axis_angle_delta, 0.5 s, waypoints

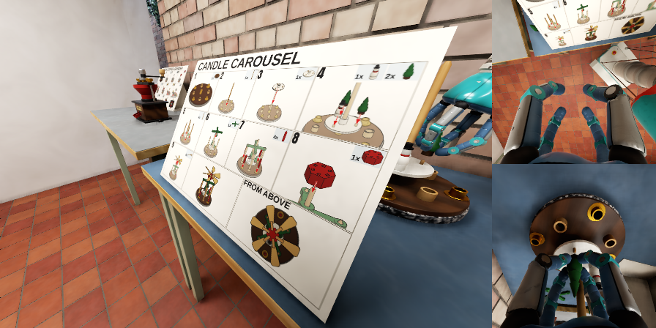R 527 -313 887, 9 26 -96, -46 86 19, 18, tips 0 -15 123, 16 0 123, 0 17 123, -16 0 122. L 327 251 1097, 17 0 -99, 0 -100 0, 40, tips 0 27 123, 27 0 123, 0 -27 123, -27 0 123. Base. Head 8 27. Camera 168 13 1004, 88 13 -46, 14 -99 0

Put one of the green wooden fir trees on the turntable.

right position: 0.0 0.0 -1.1; rotation: -0.16 0.99 0.02 0.5; gripper: 0.3; thumb: 0.0 1.1 -0.6; index: -1.6 0.0 -0.8; middle: 0.0 -1.7 -0.8; ring: 1.5 0.0 -0.7
left position: 0.0 0.0 0.0; gripper: 4.0; thumb: 0.0 0.0 0.1; index: 0.0 0.0 0.0; middle: 0.0 0.0 0.0; ring: 0.0 0.0 0.0
base: 0.0 0.0 0.0
